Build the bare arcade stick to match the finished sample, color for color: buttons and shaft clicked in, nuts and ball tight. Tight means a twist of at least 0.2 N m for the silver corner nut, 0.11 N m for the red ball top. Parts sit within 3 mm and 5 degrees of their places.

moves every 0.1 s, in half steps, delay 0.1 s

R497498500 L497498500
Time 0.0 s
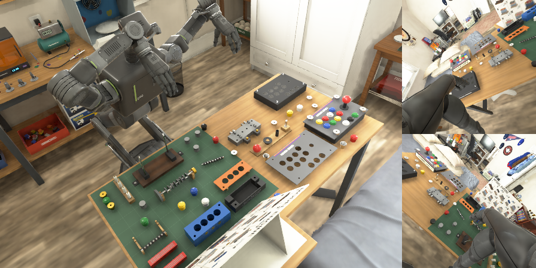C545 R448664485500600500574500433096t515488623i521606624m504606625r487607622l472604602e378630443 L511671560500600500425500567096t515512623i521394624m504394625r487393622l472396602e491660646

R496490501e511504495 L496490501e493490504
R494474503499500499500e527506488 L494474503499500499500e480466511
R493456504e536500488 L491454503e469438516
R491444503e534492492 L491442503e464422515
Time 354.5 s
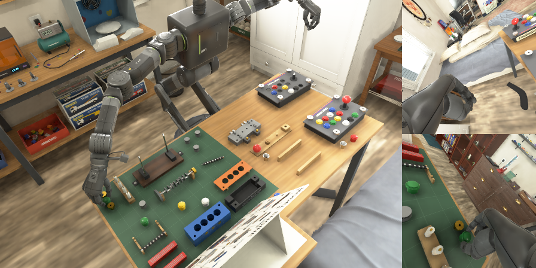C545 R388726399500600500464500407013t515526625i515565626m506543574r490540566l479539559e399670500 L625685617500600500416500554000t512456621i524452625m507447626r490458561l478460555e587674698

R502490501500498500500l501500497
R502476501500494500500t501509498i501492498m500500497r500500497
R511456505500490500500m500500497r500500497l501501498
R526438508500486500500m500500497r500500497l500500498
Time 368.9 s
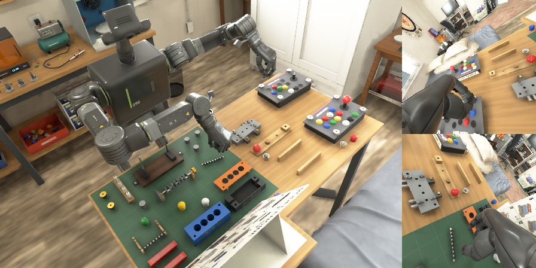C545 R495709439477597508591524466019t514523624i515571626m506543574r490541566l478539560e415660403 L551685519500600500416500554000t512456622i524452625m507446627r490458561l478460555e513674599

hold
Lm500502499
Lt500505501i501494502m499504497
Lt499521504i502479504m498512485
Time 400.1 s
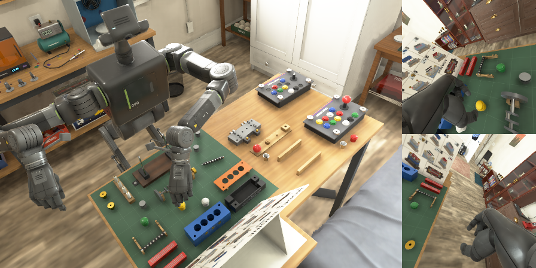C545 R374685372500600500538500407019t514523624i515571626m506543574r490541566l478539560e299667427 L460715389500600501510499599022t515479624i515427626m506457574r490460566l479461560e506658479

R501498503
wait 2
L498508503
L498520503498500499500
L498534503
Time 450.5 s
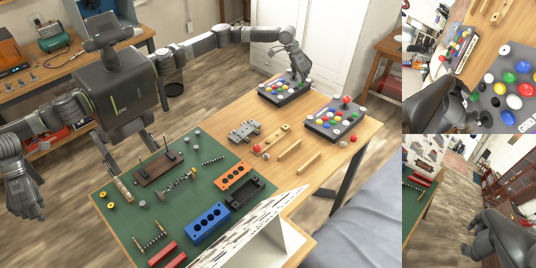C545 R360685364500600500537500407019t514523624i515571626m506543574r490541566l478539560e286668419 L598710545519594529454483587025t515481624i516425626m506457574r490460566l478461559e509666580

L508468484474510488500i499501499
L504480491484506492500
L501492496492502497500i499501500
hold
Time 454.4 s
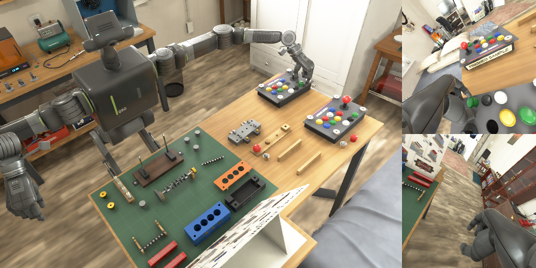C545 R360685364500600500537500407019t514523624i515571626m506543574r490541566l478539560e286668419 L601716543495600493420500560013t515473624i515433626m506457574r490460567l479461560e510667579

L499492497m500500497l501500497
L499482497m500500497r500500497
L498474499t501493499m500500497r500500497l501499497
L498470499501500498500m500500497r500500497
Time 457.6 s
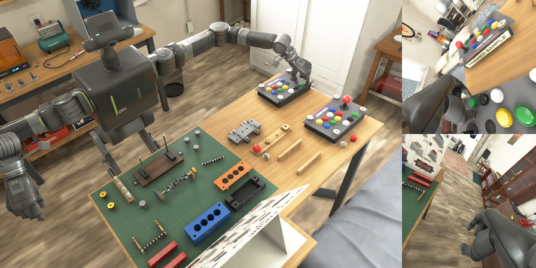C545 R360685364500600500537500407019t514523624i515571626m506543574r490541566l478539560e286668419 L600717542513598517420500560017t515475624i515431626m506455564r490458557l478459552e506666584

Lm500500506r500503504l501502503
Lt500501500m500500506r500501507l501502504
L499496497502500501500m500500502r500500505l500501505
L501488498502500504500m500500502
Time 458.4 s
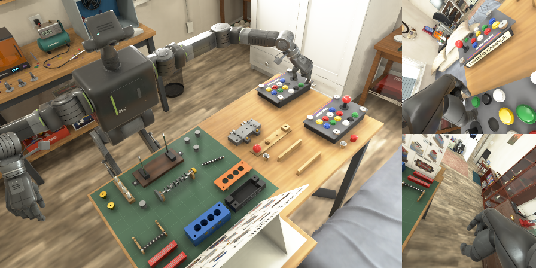C545 R360685364500600500537500407019t514523624i515571626m506543574r490541566l478539560e286668419 L599713542506597522419492558019t515477624i515429626m506456572r490460566l479461559e508666582

L483490511517494521500
L487504508
L491516506m500500501
L495520504502500501500
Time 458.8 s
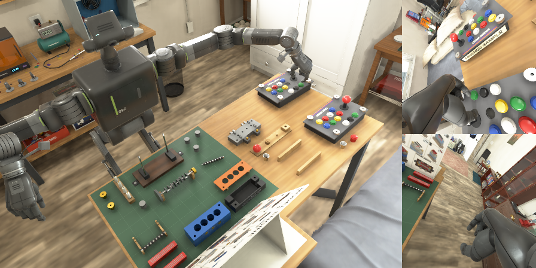C545 R360685364500600500537500407019t514523624i515571626m506543574r490541566l478539560e286668419 L596712544494595531419477554019t515477624i515429626m506456574r490460566l479461559e511667577

L499516502
L500518500
L500520500
L499518502
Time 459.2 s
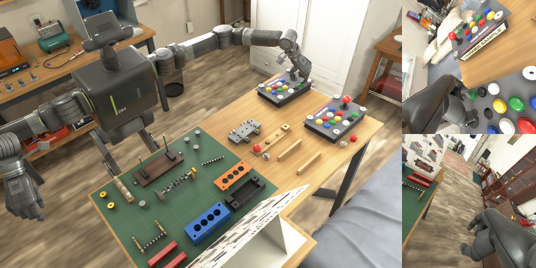C545 R360685364500600500537500407019t514523624i515571626m506543574r490541566l478539560e286668419 L596714544495595531419478554018t515477624i514431625m506457574r490460566l479461560e511667578

hold
hold
L498502503i501497501
L496486502
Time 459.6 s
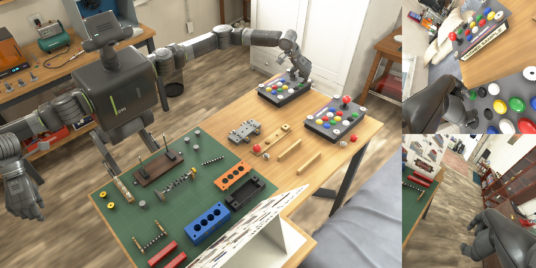C545 R360685364500600500537500407019t514523624i515571626m506543574r490541566l478539560e286668419 L596714544495595531419479554018t515477624i515431625m506457574r490460566l479461560e511667578

L500474500i501498501
L500466500
L498476499i499501500
hold
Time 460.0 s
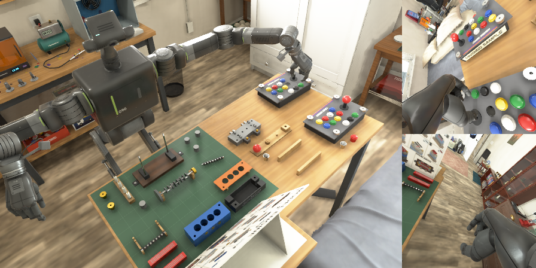C545 R360685364500600500537500407019t514523624i515571626m506543574r490541566l478539560e286668419 L596709545494595531419477554020t515477624i516428626m506456574r490460566l479461560e511667577

hold
hold
B499503499
B498510495
B496521489
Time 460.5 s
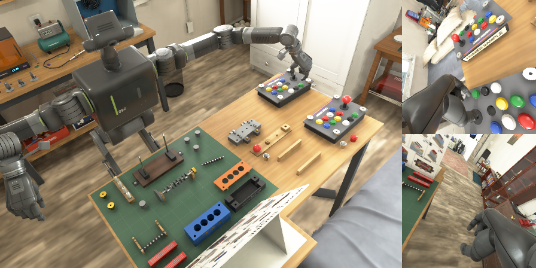C545 R360685364500600500537500407019t514523624i515571626m506543574r490541566l478539560e286668420 L596709545494595532419477554019t515477624i515428626m506456574r490460566l479461560e512667577

B494532484
B492542479
B491550475
B490557471
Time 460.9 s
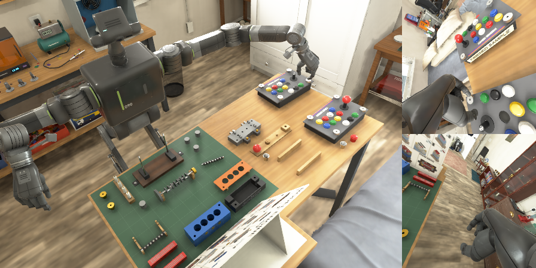C545 R362685375500600500533500405019t514523624i515571626m506543574r490541566l478539560e291668434 L606709545495595532422477558019t515477624i515429626m506456574r490460566l479461560e523667582

B489560470
B489562469
B489562469
B489559470
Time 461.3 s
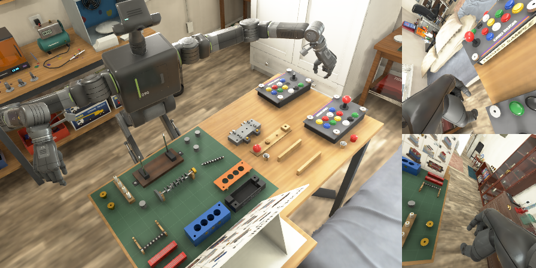C545 R367685399500600500524500403019t514523624i515571626m506543574r490541566l478539560e302668463 L626709545498595532427477565019t515477624i515429626m506456574r490460566l479461560e547667589

B490556472
B491549475
B492541479
B494531484
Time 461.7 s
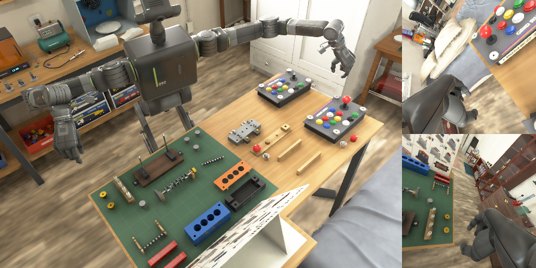C545 R375684420500600500516500401019t514523624i515571626m506543574r490541566l478539560e315668490 L645709544501595532433477571019t515477624i515429626m506456574r490460566l479461560e570667594

B496521490
B498509496
hold
hold
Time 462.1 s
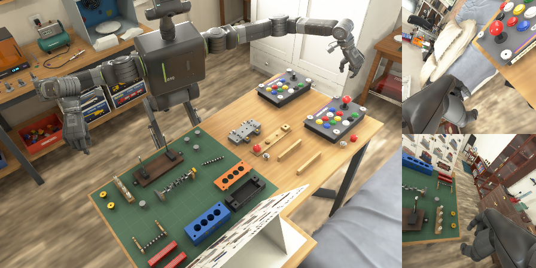C545 R379684428500600500512500401019t514523624i515571626m506543574r490541566l478539560e321668500 L652709543502595532436477573019t515477624i515429626m506456574r490460566l479461560e579666596

L495494477496492501500i500501499 B500500500
L495492454494482500500
L489484428492478499500i500501500
L482478409492478499500
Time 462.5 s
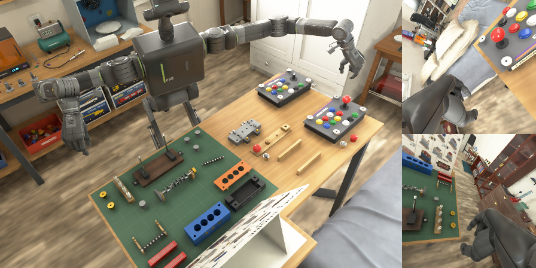C545 R378685427500600500512500401019t514523624i515571626m506543574r490541566l478539560e321668500 L651708538500595530431478570019t515477624i515430625m506456574r490460566l479461560e579667593

L477472399490478499500
L477472395490478499500
L476474397490478499500
L478476397492478497500
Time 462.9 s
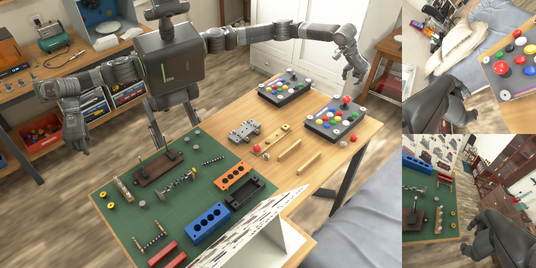C545 R378685427500600500512500401019t514523624i515571626m506543574r490541566l478539560e321668500 L647703519496597523421483559019t515477624i515430626m506456574r490460566l479461560e582667582

L478478397492478497500
L478482397491478497500e499488422
L478488397491478497500
L478492397491478495500
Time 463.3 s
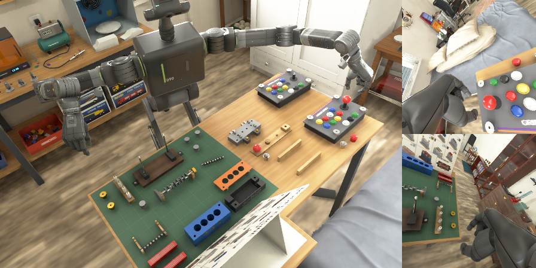C545 R378685427500600500512500401019t514523624i515571626m506543574r490541566l478539560e321668500 L643700498494598517413487547019t515477624i515430626m506456574r490460566l479461560e583666566

L478502397493480496500
L478510397491478495500
L477524401491478495500
L479536408491478495500
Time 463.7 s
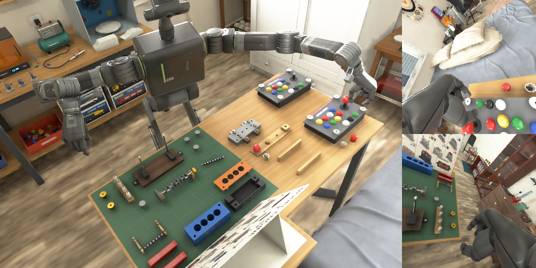C545 R378685427500600500512500401019t514523624i515571626m506543574r490541566l478539560e321668500 L638700476495599510406492534019t515477624i515430626m506456574r490460566l479461560e579665547

L484548425492480493500
L487554440492478493500
L491548465494478494500
L493534478493480496500
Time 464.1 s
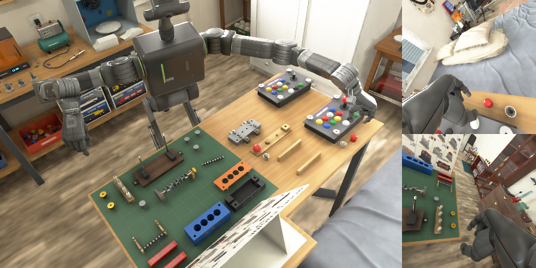C545 R378685427500600500512500401019t514523624i515571626m506543574r490541566l478539560e321668500 L635710460498600504402497519019t515477624i515430626m506456574r490460566l479461560e573668532

L496518492495488496500
hold
hold
hold
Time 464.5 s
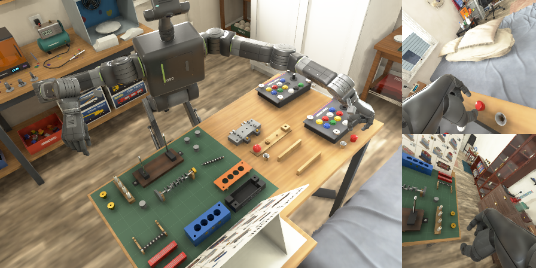C545 R378685427500600500512500401019t514523624i515571626m506543574r490541566l478539560e321668500 L634714456500600500400500510019t515477624i515430626m506456574r490460566l479461560e571671529

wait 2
L501498503
hold
L501498504
hold
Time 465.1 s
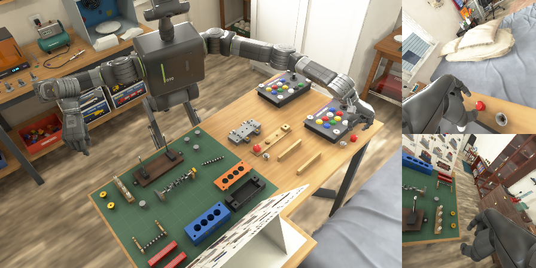C545 R378685427500600500512500401019t514523624i515571626m506543574r490541566l478539560e321668500 L634715456500600501400500510019t515477624i515430626m506456574r490460566l479461560e571671529

hold
hold
L499510502498498499500
L501524503
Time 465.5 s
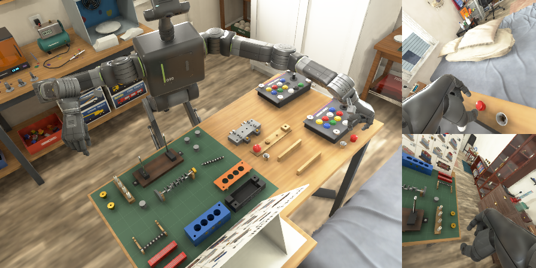C545 R378685427500600500512500401019t514523624i515571626m506543574r490541566l478539560e321668500 L634715457500600500400500510019t515477624i515430626m506456574r490460566l479461560e571671529

L501536503
L502540501
L500538500
L499530502
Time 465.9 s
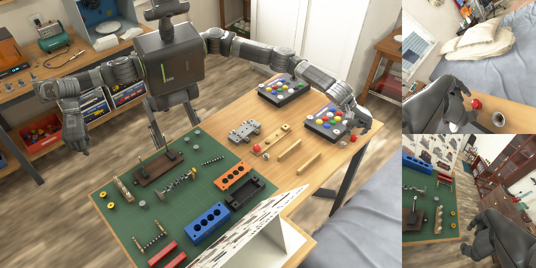C545 R378685427500600500512500401019t514523624i515571626m506543574r490541566l478539560e321668500 L634722457500600500400500509019t515477624i515430626m506456574r490460566l479461560e571674529

L499518502
L499510502e500498500
hold
hold
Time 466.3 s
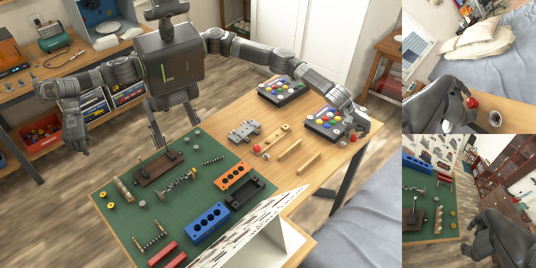C545 R378685427500600500512500401019t514523624i515571626m506543574r490541566l478539560e321668500 L634726457500600500400500509019t515477624i515430626m506456574r490460566l479461560e571676529

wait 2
Lt500495500i500506500
hold
Lt500495500i500507500
Lt500499500i500503500
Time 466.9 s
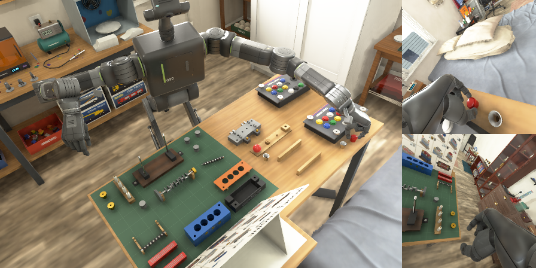C545 R378685427500600500512500401019t514523624i515571626m506543574r490541566l478539560e321668500 L634726457500600500400500509014t515474625i515434626m506456574r490460566l479461560e571675529

Lt500495499i501506498m500500499r500500499l500500499
Lt501492498i502508497m500500497r500500497l501500497
L499492502i501507498
L499478502500502500500t501491498i501508498m500500497r500500497l501499497
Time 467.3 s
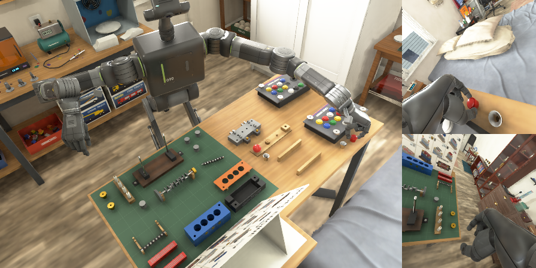C545 R378685427500600500512500401019t514523624i515571626m506543574r490541566l478539560e321668500 L634726457500600500400500509012t515473625i516435625m506456572r490460564l479461558e571675529

L499456510m500500497r500500497l501500497
L494438523500504500500i501509498m500500497l500500498
L489426538500506500500m500500497r500500497l500499498
L481428555500506500500
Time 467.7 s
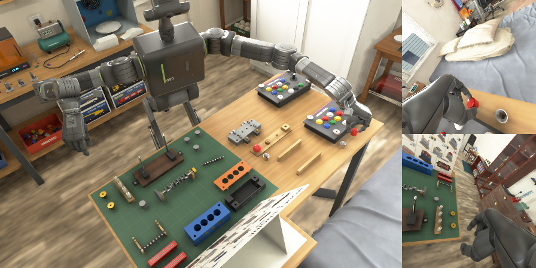C545 R378685427500600500512500401019t514523624i515571626m506543574r490541566l478539560e321668500 L634717459501600500401501511012t515473624i515435625m507456569r490460561l479461554e573673533

L477436566499506502500m500500497r500499498l500499498
L474444576499506502500
L472450581499506502500e523486593
L471458585501506503500i501508498m500499498r500499499l500499500e517486592
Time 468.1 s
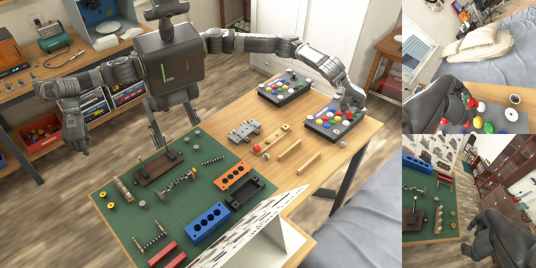C545 R378685427500600500512500401019t514523624i515571626m506543574r490541566l478539560e321668500 L629704473501600499401501515012t515473624i515435626m507456566r490459558l479460552e580669550

L470464587501506503500e511484597
L470468589502506501500e506490595
L469470591500506500500
L468474588499508502500
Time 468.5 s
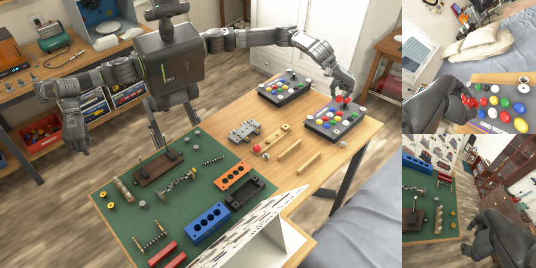C545 R378685427500600500512500401019t514523624i515571626m506543574r490541566l478539560e321668499 L623697490501600500402501519013t515473624i515435626m507455564r490458558l478459552e583667569

L469480591501508503500
L470482589501506503500
L469486591501506503500
L468488593501506503500
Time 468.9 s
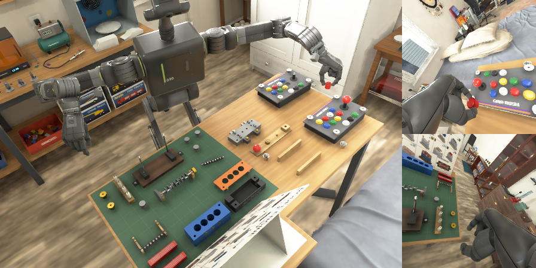C545 R378685427500600500512500401019t514523624i515571626m506543574r490541566l478539560e321668500 L617693509501600499403501524013t515473624i515435626m507455564r490458558l478459552e581666588

L468492593501506503500
L469496591499506502500
L469500591500506500500
L469506591500506500500e445506587
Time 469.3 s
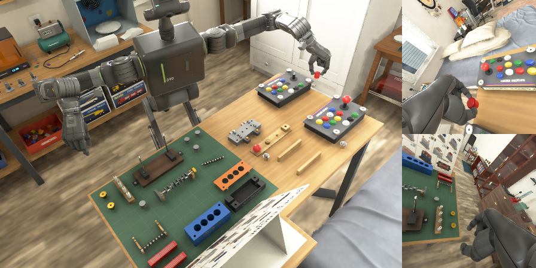C545 R378685427500600500512500401019t514523624i515571626m506543574r490541566l478539560e321668500 L610692528500600499404501528013t515473624i515435626m507455564r490458558l478459552e573665608

L468512586502506501500e439508585
L471520579499506502500e435506579
L478524564501506503500e443502563
L484522545499506502500
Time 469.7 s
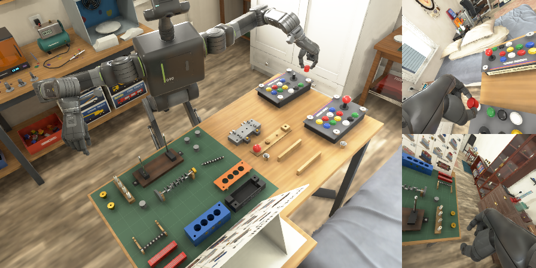C545 R378685428500600500512500401019t514523624i515571626m506543574r490541566l478539560e321668500 L604695545501600499405501532013t515473624i515435626m507455564r490458558l478459552e561666626

L491518526
L497508509500502500500
L500502500502502501500
hold
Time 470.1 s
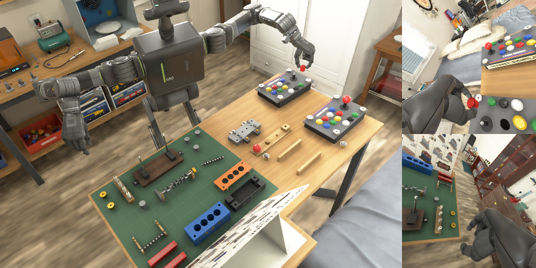C545 R378685428500600500512500401019t514523624i515571626m506543574r490541566l478539560e321668500 L602698550500600499406501535013t515473624i515435626m507455564r490458558l478459552e554666632

hold
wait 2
L503500497
L504500495
hold
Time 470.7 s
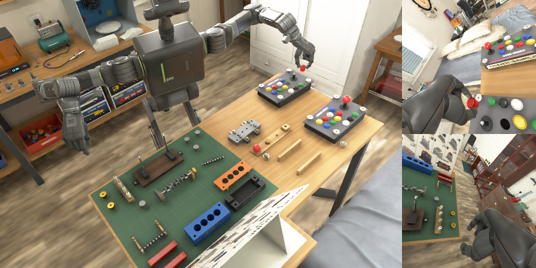C545 R378685428500600500512500401019t514523624i515571626m506543574r490541566l478539560e321668500 L603698550500600500406500535013t515473624i515435626m507455564r490458558l478459552e554666632

hold
hold
B499496500
B496484500
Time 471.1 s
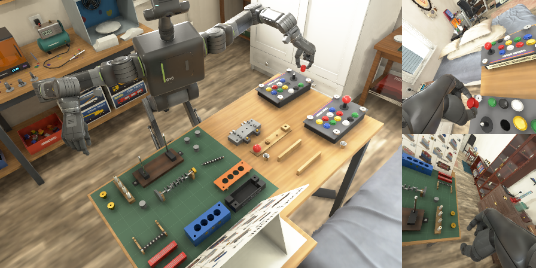C545 R378685428500600500512500401019t514523624i515571626m506543574r490541566l478539560e321668500 L603698550500600500406500535013t515473624i515435626m507455564r490458558l478459552e555666632

B492470501
B490462501
B490464501
B494477501
